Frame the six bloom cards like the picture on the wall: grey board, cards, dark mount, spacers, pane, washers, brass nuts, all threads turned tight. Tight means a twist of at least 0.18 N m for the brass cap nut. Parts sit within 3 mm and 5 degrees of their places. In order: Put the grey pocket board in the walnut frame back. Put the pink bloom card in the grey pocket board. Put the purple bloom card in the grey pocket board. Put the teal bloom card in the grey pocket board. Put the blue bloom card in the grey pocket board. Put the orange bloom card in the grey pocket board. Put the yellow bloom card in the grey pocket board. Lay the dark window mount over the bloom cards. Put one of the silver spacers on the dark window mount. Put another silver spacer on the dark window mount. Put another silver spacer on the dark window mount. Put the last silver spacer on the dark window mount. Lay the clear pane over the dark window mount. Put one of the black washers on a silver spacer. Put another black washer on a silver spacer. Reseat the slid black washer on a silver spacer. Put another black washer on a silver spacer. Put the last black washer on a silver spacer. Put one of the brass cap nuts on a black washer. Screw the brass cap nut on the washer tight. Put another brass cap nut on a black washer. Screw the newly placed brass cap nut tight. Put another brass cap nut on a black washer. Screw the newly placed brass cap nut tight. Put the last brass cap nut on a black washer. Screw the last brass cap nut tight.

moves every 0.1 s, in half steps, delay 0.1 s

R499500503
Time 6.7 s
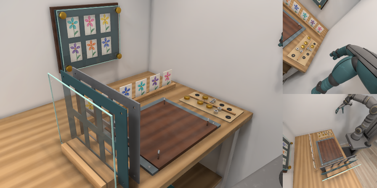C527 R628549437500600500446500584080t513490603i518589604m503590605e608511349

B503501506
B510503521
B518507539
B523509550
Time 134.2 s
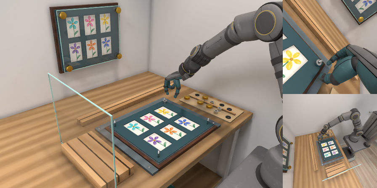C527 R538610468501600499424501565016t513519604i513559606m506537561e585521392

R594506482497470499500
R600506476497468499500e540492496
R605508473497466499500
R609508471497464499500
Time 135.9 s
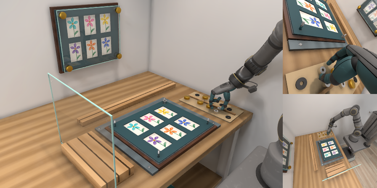C527 R580618456500600500402500522016t513519604i513559606m505537562e602521393

R497522502
R497524499
R498518501
R500510500
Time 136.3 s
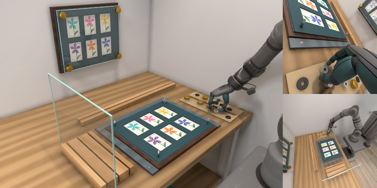C527 R580621456500600500402500522016t513519604i513559606m505537562e602523395

hold
hold
hold
Rt500505500i500494500
hold
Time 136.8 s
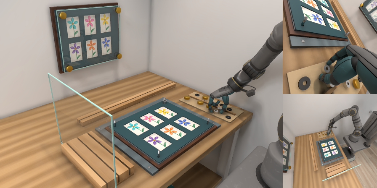C527 R580622456500600500402500522014t513520604i513558606m505537562e602523396

Ri500494500
Rt499504500i500494500
Rt499504500i500494500
R498496501t500504500i501493500
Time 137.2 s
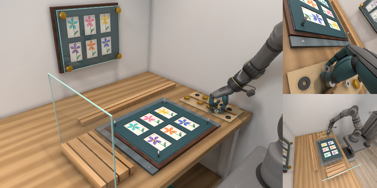C527 R580622456500600500402500522007t513524605i513552606m505537562e602523396

R496476498t501504499i501494498
R491452489500496500500t501509497i501490496m500500498
R472442454500486500500t502514495i502487494m501500497
R447444418500472500500
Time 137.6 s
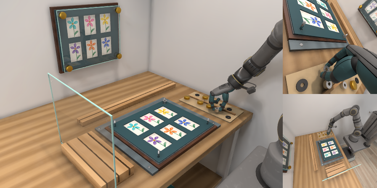C527 R579617454500600500402500520005t513525604i513549605m505537560e601520392

R429452389500462500500t501515495i502486495m500500497
R423460378500458500500m500500497
R433478396498464501500t501514496
R451496420498474501500
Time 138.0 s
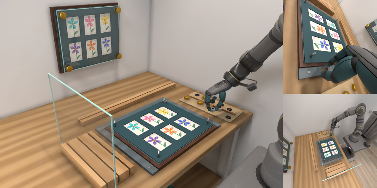C527 R567610436500600501400500499005t513526604i513550606m505537557e597514378

R472506454498484501500m500500497
R486506478
hold
Rm500501498
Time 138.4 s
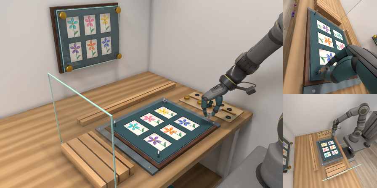C527 R564611430500600500400500492005t513526604i513550606m506537554e597513376

hold
hold
R499506503
R499512503
R498520501
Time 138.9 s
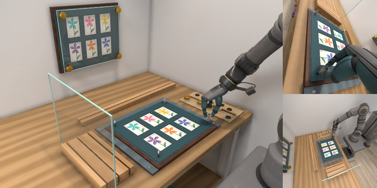C527 R564611430500600500400500492005t513526604i513550606m506538553e597513377

R498526501
R498534501
R500538500
R500530500
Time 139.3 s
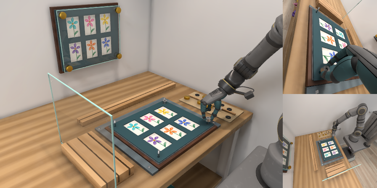C527 R564616430500600500400500492005t513526604i513549606m506538553e597515380

hold
hold
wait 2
Rt501511497i502489496
Rt500504499i500496499
